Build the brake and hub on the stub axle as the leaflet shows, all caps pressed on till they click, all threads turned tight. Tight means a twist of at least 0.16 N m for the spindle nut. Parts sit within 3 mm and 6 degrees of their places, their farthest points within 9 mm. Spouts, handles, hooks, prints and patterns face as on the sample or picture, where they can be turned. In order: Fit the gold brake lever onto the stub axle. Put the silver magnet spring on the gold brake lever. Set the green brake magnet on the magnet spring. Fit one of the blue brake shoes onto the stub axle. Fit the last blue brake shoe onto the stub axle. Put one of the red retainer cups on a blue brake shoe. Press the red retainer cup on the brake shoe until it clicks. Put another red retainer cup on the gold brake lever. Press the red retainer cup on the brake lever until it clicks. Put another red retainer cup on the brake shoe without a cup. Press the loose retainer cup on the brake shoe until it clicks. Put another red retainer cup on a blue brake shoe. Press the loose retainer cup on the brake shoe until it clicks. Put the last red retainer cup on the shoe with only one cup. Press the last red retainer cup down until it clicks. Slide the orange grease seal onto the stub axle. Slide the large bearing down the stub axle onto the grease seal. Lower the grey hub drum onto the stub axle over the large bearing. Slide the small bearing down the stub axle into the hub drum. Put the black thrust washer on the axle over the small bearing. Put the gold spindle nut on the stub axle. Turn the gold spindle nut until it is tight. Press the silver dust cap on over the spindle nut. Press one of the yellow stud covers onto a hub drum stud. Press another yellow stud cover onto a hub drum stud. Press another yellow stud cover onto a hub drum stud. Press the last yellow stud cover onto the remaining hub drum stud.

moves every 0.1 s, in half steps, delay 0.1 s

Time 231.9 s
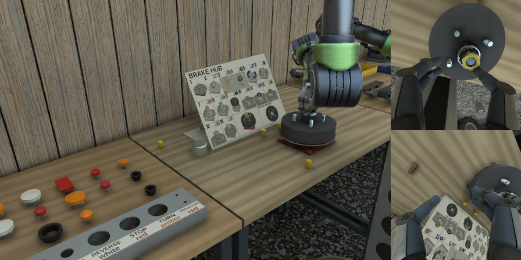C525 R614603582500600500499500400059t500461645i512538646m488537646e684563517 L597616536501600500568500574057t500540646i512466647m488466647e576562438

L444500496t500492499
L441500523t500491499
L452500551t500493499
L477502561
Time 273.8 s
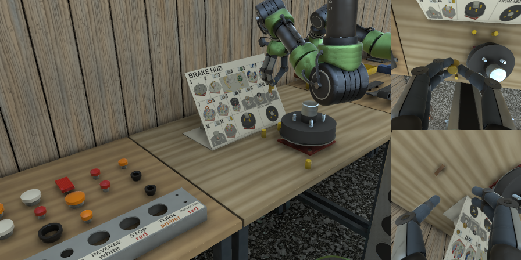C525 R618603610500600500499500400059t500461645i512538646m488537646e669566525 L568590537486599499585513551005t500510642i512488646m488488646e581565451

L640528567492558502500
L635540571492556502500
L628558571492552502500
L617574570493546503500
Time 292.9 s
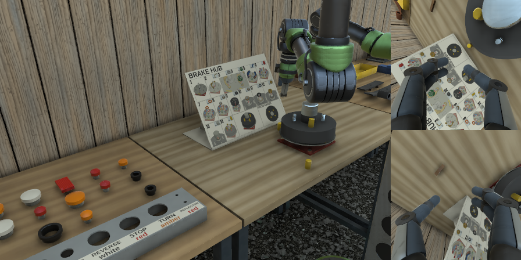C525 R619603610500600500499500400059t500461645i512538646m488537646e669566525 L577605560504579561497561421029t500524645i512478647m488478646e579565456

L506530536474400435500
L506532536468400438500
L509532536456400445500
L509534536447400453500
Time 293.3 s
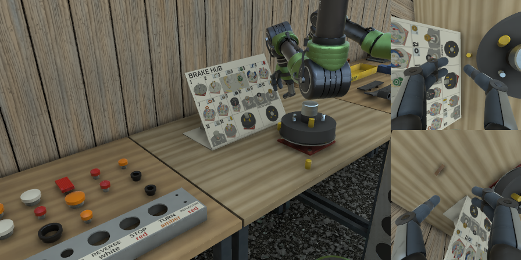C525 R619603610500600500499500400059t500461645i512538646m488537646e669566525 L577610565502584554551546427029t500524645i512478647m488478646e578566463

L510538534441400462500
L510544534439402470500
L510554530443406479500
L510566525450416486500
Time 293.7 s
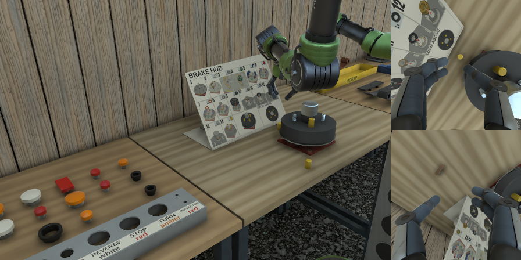C525 R619603610500600500499500400059t500461645i512538646m488537646e670566525 L578616571500596528590512458029t500524645i512478647m488478646e576565477

L508584517462438493500
L506598509473464498500
L503594502484484499500
L501580498490494501500
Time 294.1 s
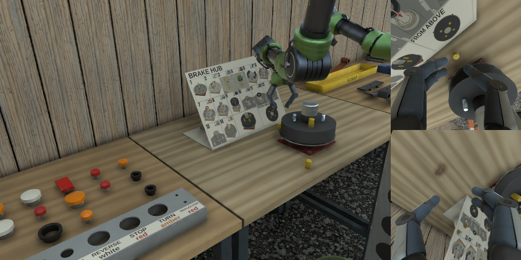C525 R619603610500600500499500400059t500461645i512538646m488537646e670566525 L580630574500600503600500495029t500524645i512478647m488478646e575562489

L499550497
hold
hold
hold
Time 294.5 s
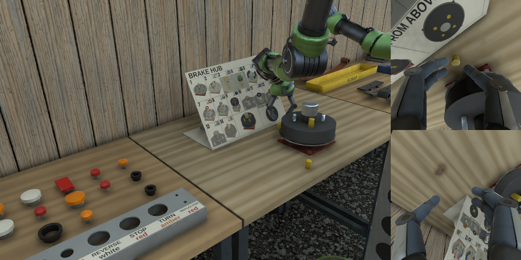C525 R619603610500600500499500400059t500461645i512538646m488537646e670566525 L580638574500600500600500496029t500524645i512478647m488478646e574561492

hold
L502516497
L505532496
L505544496
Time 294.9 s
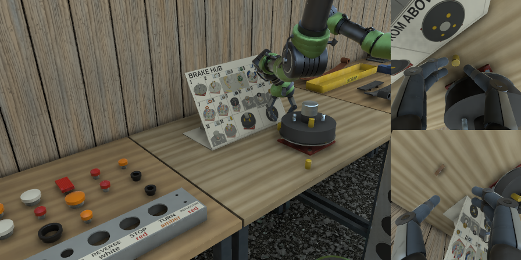C525 R619603610500600500499500400059t500461645i512538646m488537646e670566525 L580641574500600500600500496029t500524645i512478647m488478646e574561492

L505546496
L502534497
hold
hold
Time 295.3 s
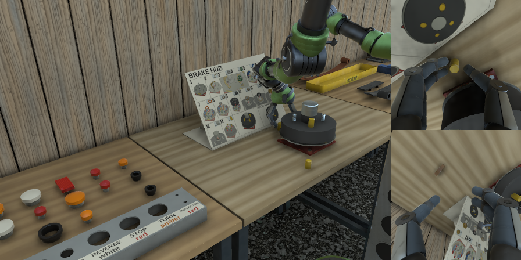C525 R619603610500600500499500400059t500461645i512538646m488537646e670566525 L580647573500600500600500496029t500524645i512478647m488478646e574560494

Lt500496500i500504500m500504500
Li500505500m500505500
Lt500496500i500505500m500505500
Lt500496500i500505500m500505500
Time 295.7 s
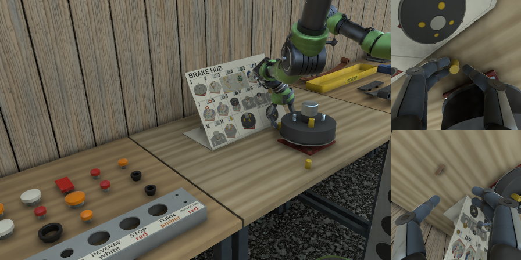C525 R619603610500600500499500400059t500461645i512538646m488537646e670566525 L580647573500600500600500496022t500520645i512481647m488481647e574560494

Lt500496500i500505500m500505500
Lt500496500i500505500m500505500
Lt500496500i500505500m500505500
Lt500496500i500505500m500505500
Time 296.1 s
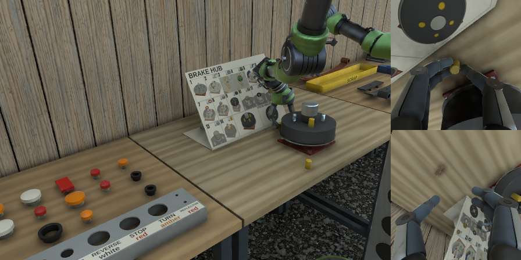C525 R619603610500600500499500400059t500461645i512538646m488537646e670566525 L580647573500600500600500496012t500516645i512487647m488487647e574560494

Lt500501500i500505500m500501500
Lt500488495i500509496m500509496
Lt500475487i500518491m500519491
Lt500467479i500525486m500525486
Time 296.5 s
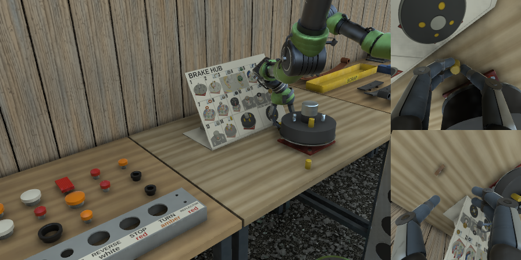C525 R619603610500600500499500400059t500461645i512538646m488537646e670566525 L580647573500600500600500496006t500513644i512490646m488489646e574560494

Lm500525486
Lt500471482i500526486m500526486
Lt500472483i500526485
hold
hold
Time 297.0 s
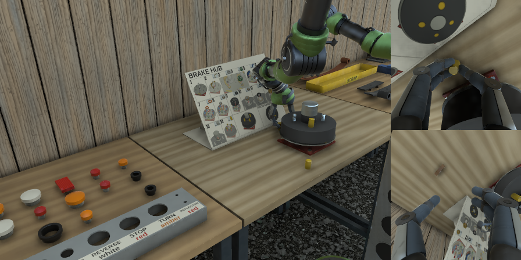C525 R619603610500600500499500400059t500461645i512538646m488537646e670566525 L580647573500600500600500496004t500511643i512489646m488489646e574560494

L501484498
L501462498
L500428496500496500500
L502398489497492501500
L504378479496480502500
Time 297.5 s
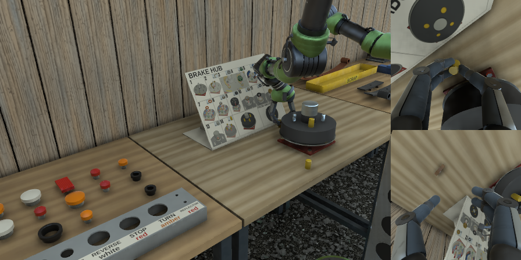C525 R619603610500600500499500400059t500461645i512538646m488537646e670566525 L580642574500600500600500496004t500511643i512489646m488489646e574561492

L507370466495468504500
L512376446494448506500t500473484i500527485m500527485
L516386428494428510500
L521414409492410514500
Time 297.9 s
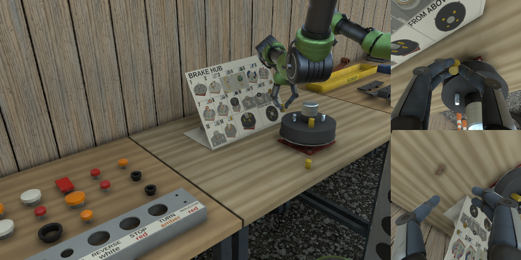C525 R619603610500600499499499400059t500461645i512538646m488537646e670566525 L581621568498600498599503515004t500511643i512490646m488489646e576564479

L521442400492398516500
L522478403495400516500
L520504414498412515500
L515522437500436512500
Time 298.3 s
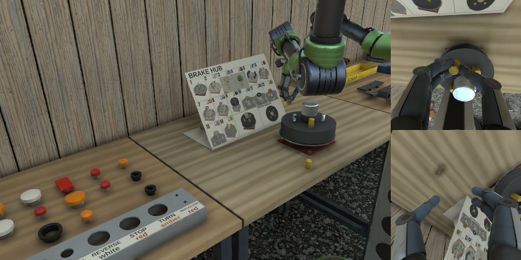C525 R619603610500600500499500400059t500461645i512538646m488537646e670566525 L584613556492599491582511557004t500511643i512490646m488489646e578566465

L509530459499458509500
L504524479
hold
L501506494500496500500
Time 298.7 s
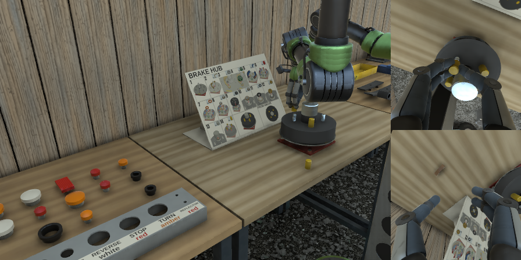C525 R619603610500600500499500400059t500461645i512538646m488537646e669566525 L586617547490599488561516578004t500511643i512490646m488489646e578565454

hold
hold
hold
L504500498501500503500t500473485i500527484
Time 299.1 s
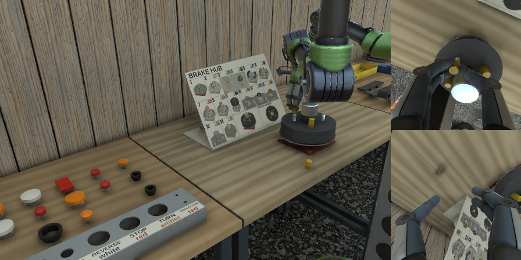C525 R619603610500600500499500400059t500461645i512538646m488537646e669566525 L586617547490599488560516579004t500511643i512490646m488489646e578565454

L507504497
L507512497
L504522498
L502528497
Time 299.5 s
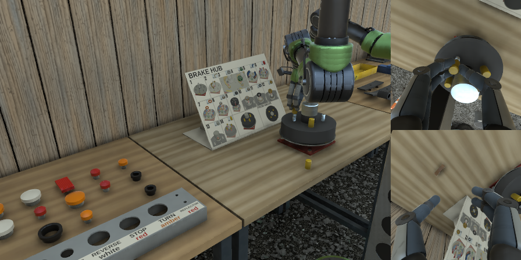C525 R619603610500600500499500400059t500461645i512538646m488537646e669566525 L587618547489599488560516579005t500511643i512490646m488489646e578565453

L501530498
L501530498500504500500
L502532501500506500500
L502538501500506500500
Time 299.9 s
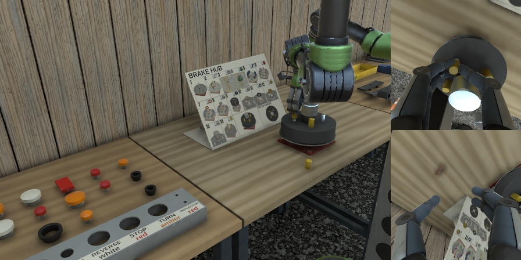C525 R619603610500600500499500400059t500461645i512538646m488537646e669566525 L587623547489599488560516578005t500511643i512490646m488489646e578565454

L502544501
L501536498
L502532497t500472482i500526486m500526486
hold
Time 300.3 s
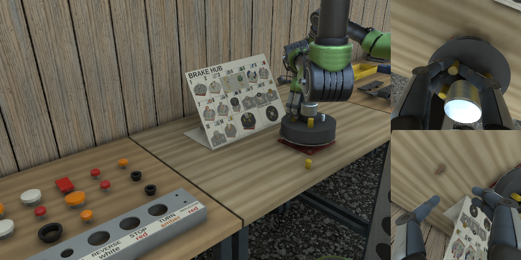C525 R618603609500600500499500400059t500461645i512538646m488537646e669565525 L587626548488599489562516577004t500509642i512488646m488488646e578565454

hold
Lt500475485
hold
L500520493
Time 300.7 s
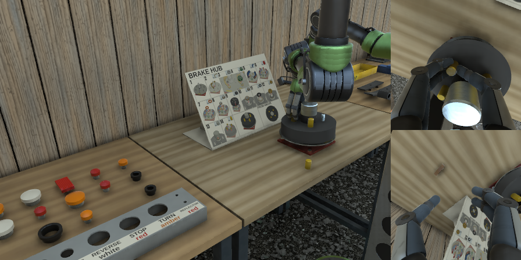C525 R619603610500600500499500400059t500461645i512538646m488537646e669566525 L587627548488599489562516577003t500507640i512487646m488486646e578565455

L500512493
L500504493
L500496493
L501488494
hold
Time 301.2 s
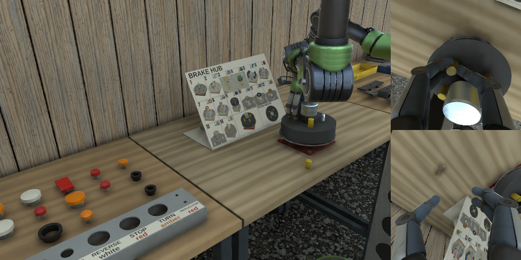C525 R619603610500600500499500400059t500461645i512538646m488537646e669566525 L587627548488599488562516577004t500508640i512487646m488486646e578565455

L500492496
hold
hold
hold
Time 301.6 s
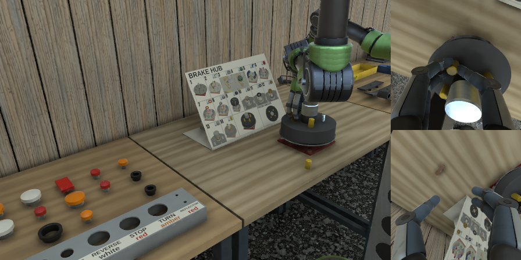C525 R619603610500600500499500400059t500461645i512538646m488537646e669566525 L587626547489599488562516577004t500509641i512488646m488487646e578565454

hold
Lt500479489i500521490m500521490
Lt500493497i500507497m500508497
Lt500501500i500499500m500499500
Lt500502500i500498500m500498500
Lt500503500i500497500m500497500
Lt500503499i500497499m500497499
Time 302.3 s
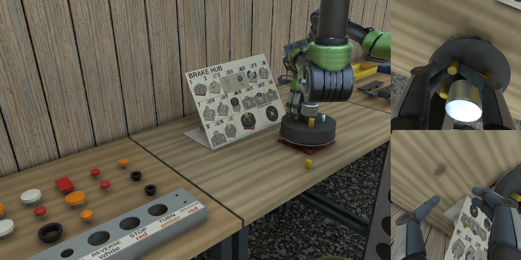C525 R619603610500600500499500400059t500461645i512538646m488537646e669566525 L587625547489599488562516577010t500512642i512485647m488484647e578565454

Lt500508501i500493499m500494499
Lt500508503
Li500496500m500497500
Lt500503502i500499500
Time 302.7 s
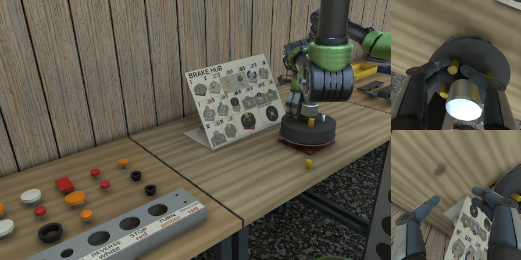C525 R619603610500600500499500400059t500461645i512538646m488537646e669566525 L587625547489599488562516577021t500518643i512480646m488480646e578565454

hold
hold
R497492486500496500500t500508500i500492500m500492500 L499482497t500501500
R492484471500490500500t500512500i500488500m500488500 L498464496
R483480440500476500500t500512500i500488500m500488500 L482434491501500498500
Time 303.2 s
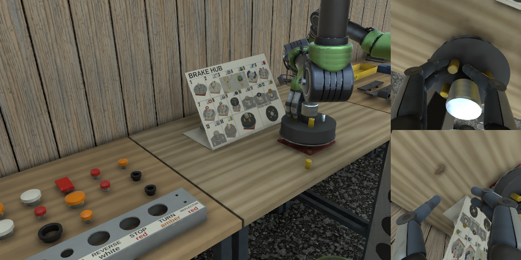C525 R618603609500600500501500400047t500467645i512532647m488531646e670566525 L587624547489599488562516577026t500522645i512479646m488479646e578565454

R474480409500464500500t500504500i500497500m500497500 L464414482502500497500
R467486381500454500500t500517495i500487497m500487497 L432418470506500494500
R462492367500448500500t500503500i500498500m500498500 L404436457507500493500
R461498361500446500500t500517494i500486496m500487496 L382468448508500491500
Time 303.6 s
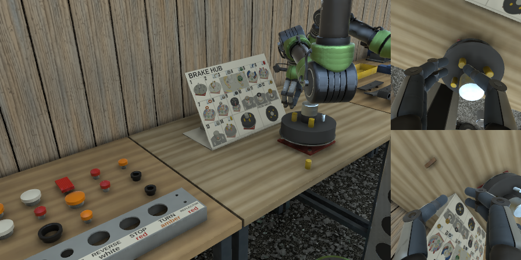C525 R614600596500600500518500402025t500480643i512522645m488522645e675565520 L580613545491599490562513577026t500522645i512479646m488479646e579565452

R458502359500444500500t500497502i500502501m500502501 L373494448510500492500
R458506359499444502500t500495502 L371518446510500492500
R459510360499444502500 L373532448510500492500
R459516360499444502500i500502501m500502501 L379548449509500494500
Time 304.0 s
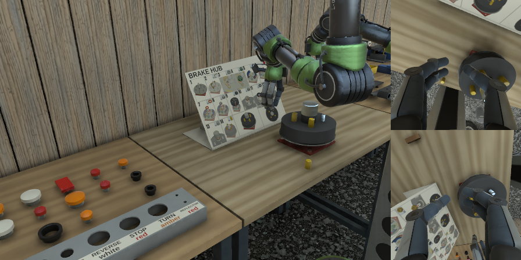C525 R607601572500600501550500413027t500478645i512522646m488522646e690562516 L559612536497600496563505578026t500522645i512479646m488479646e586564447

R459520360499444502500 L387556454509500494500
R459522360497446501500 L414556464
R459526360497446501500 L440550475504500498500
R459530360497446501500 L469534486
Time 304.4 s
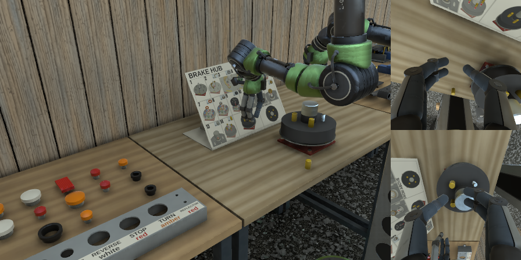C525 R601604550500600501573500431028t500477645i512522647m488522646e698560523 L544621529500600500563500578026t500522645i512479646m488479646e589564450

R461534361497446501500 L485518493
R460540363497446501500
R462546364497446501500
R461554365497448501500
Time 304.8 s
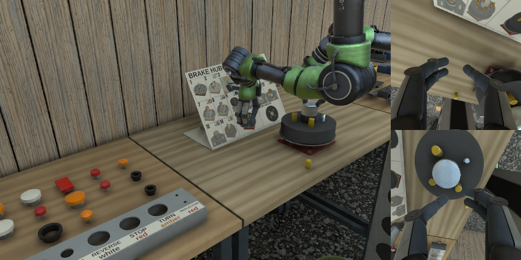C525 R595610529500600501589500455028t500477645i512522647m488522646e696561532 L542623529500600500563500578026t500522645i512479646m488479646e589564451

R460562370497448501500
R463574376497452501500
R467584386499456502500
R471598402499462502500
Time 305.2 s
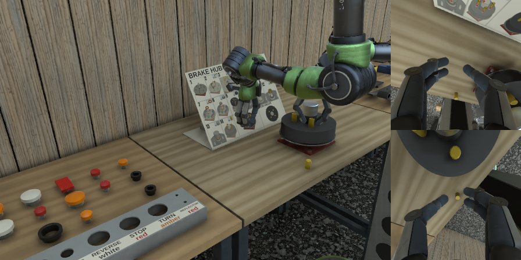C525 R590620510500600500598500480028t500477645i512522647m488522646e688563536 L542623529500600500563500578026t500522645i512479646m488479646e589564451

R477606420500470500500
R484598446498478499500
R491580469
R497550486
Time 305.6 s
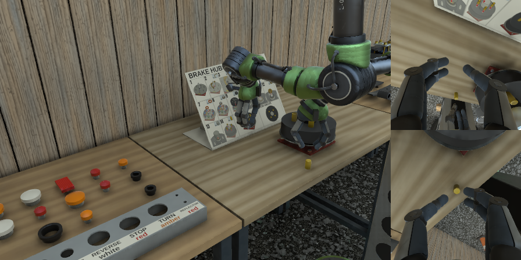C525 R587635500501600501600499494028t500477645i512522647m488522646e681564535 L542623529500600500563500578026t500522645i512479646m488479646e589564451

hold
R501510498499500502500
R501502498
hold
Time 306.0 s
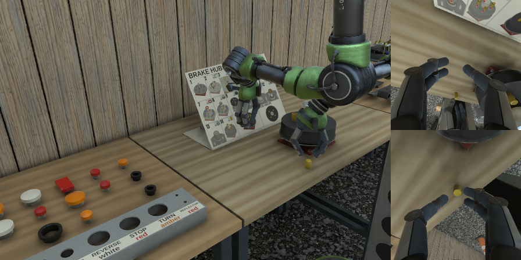C525 R586639499500600500600500495028t500477645i512522647m488522646e680565535 L542623529500600500563500578026t500522645i512479646m488479646e589564451

hold
R504514498
R504530498
R504544498
R501546498
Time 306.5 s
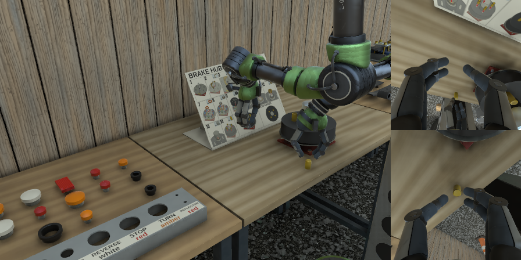C525 R587641499500600500600500495028t500477645i512522647m488522646e679565534 L542623529500600500563500578026t500522645i512479646m488479646e589564451

R501534498
hold
hold
Rt500503500i500496500m500497500
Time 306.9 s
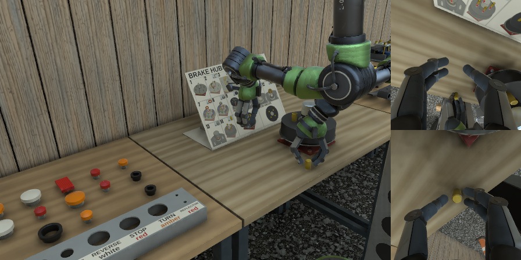C525 R587646499500600500600500495028t500477645i512522647m488522646e678565534 L542623529500600500563500578026t500522645i512479646m488479646e589564451

Rt500504500i500495500m500496500
Rt500504500i500495500m500496500
Rt500504500i500495500m500496500
Rt500504500i500495500m500496500
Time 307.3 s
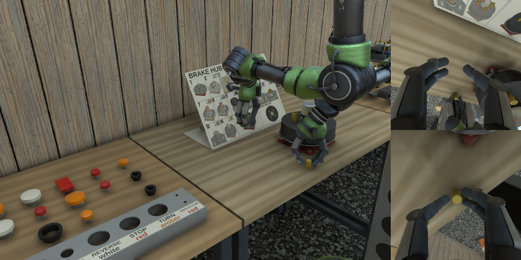C525 R587646499500600500600500495021t500480645i512518647m488519646e678565534 L542623529500600500563500578026t500522645i512479646m488479646e589564451

Rt500504500i500495500m500496500
Rt500504500i500495500m500496500
Rt500504500i500495500m500496500
Rt500499500i500499500m500496500
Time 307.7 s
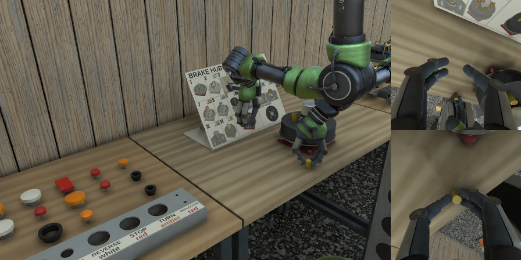C525 R587646499500600500600500495011t500485645i512513647m488514646e678565534 L542623529500600500563500578026t500522645i512479646m488479646e589564451

Rt500499500m500495500
Rt500507497i500493497m500496498
Rt500521490i500484493m500488494
Rt500526487i500480491m500484492
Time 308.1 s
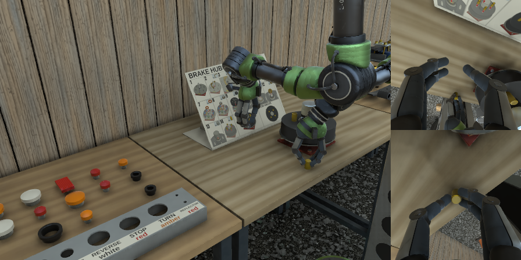C525 R587646499500600500600500495010t500485645i512512647m488511647e678565534 L542623529500600500563500578026t500522645i512479646m488479646e589564451

Rt500523488
Ri500480491m500483492
Rt500521489
hold
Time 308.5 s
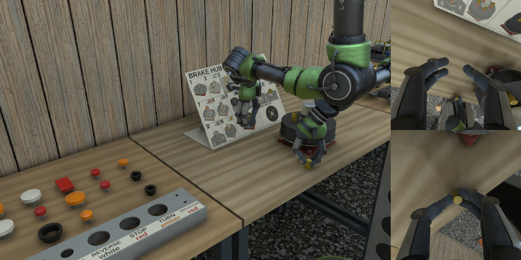C525 R587646499500600500600500495005t500488644i512511647m488511646e678565534 L542623529500600500563500578026t500522645i512479646m488479646e589564451

hold
R503486499
R503468502500502500500
R510444513500514500500
R517426529498528499500
R529410548497546498500
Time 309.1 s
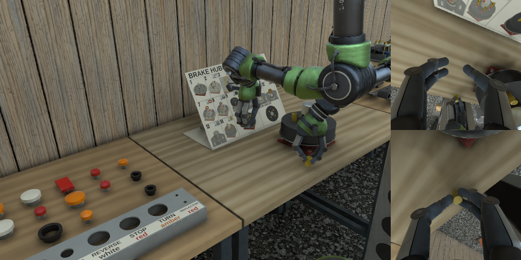C525 R587643499500600500600500493005t500488644i512511647m488511646e679565534 L542623529500600500563500578026t500522645i512479646m488479646e589564451

R536398564497560498500t500522489i500478490m500481491
R543392576495570497500t500525486i500476487m500479489
R546390582495578497500t500528484i500474486m500476488
R550394587496584495500t500529483i500473485m500475487
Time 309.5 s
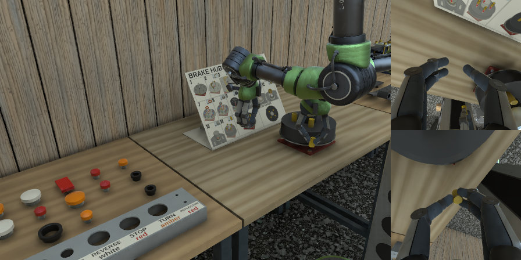C525 R591628508500600498594499466005t500489644i512511647m488511646e687563537 L542623529500600500563500578026t500522645i512479646m488479646e589564451

R552400591495588492500
R555406597495592492500
R559416602496596491500
R562436606497602489500
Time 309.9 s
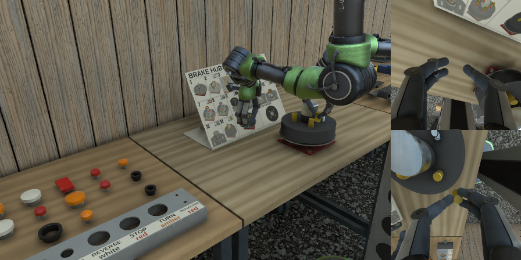C525 R600610524501600493565494424005t500489644i512511646m488511646e694561535 L542623529500600500563500578026t500522645i512479646m488479646e589564451

R562464606496602488500
R554512592496590488500
R542556573497570489500
R527574547500544493500
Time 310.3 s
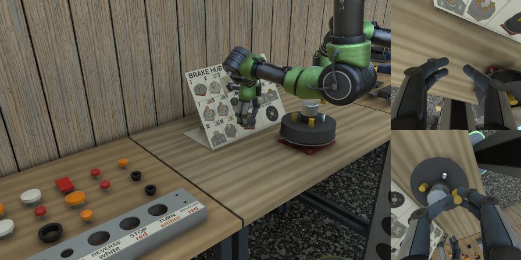C525 R608606540502599489519489402005t500489644i512511646m488511646e696561528 L542623529500600500563500578026t500522645i512479646m488479646e589564451

R515570526500524496500
R508546510
Rt500524487i500476487m500479489
R503510499t500519491i500480490m500483492
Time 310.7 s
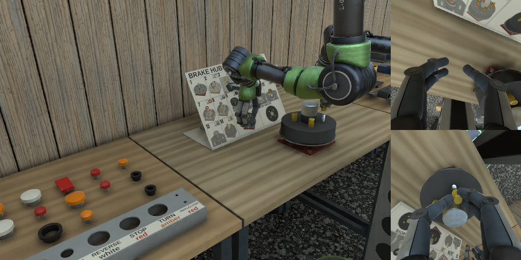C525 R611615544503599488504488401005t500489644i512511646m488511646e696561526 L542623529500600500563500578026t500522645i512479646m488479646e589564451

hold
hold
hold
hold
hold
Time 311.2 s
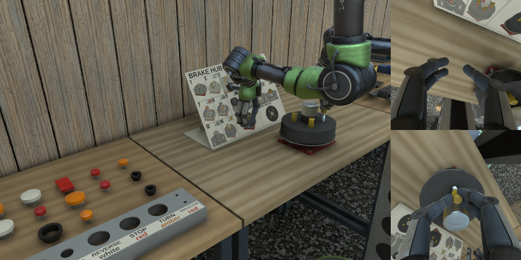C525 R611617544503599488504488401005t500488644i512511646m488511646e696561526 L542623529500600500563500578026t500522645i512479646m488479646e589564451

R500504500502500501500
R501510498
R501516498504500500500
R501520498
R501522498
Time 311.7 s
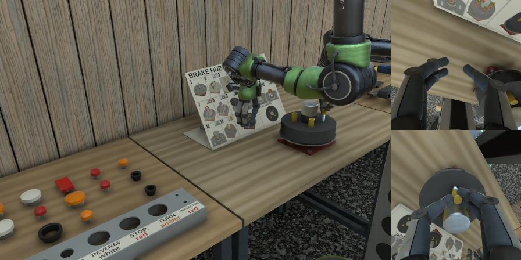C525 R611619544503599490504490401005t500488644i512511646m488511646e696561526 L542623529500600500563500578026t500522645i512479646m488479646e589564451

R501526498
R499528497500504500500
R500530496
R500540496500506500500
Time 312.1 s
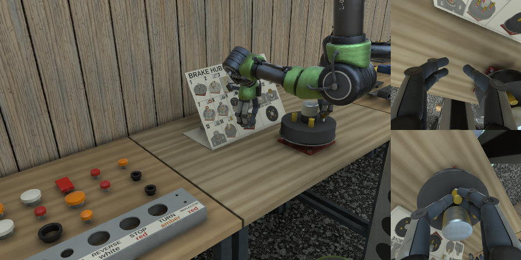C525 R611622544503599490503490401005t500488644i512511646m488511646e696561527 L542623529500600500563500578026t500522645i512479646m488479646e589564451

R502544497
R501538498
R501530498500500500500t500525486i500478489m500481491
Rt500527484i500476488m500479490
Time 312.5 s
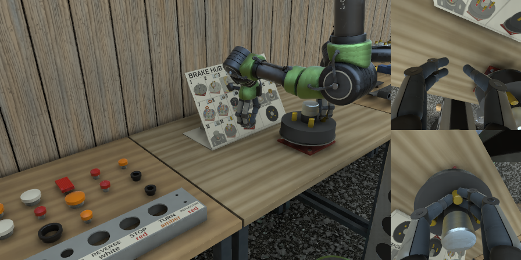C525 R611626544502600491501491400005t500489644i512511646m488510645e695561527 L542623529500600500563500578026t500522645i512479646m488479646e589564451

Rt500530482i500474487m500477489
Rt500529482
hold
R499520497
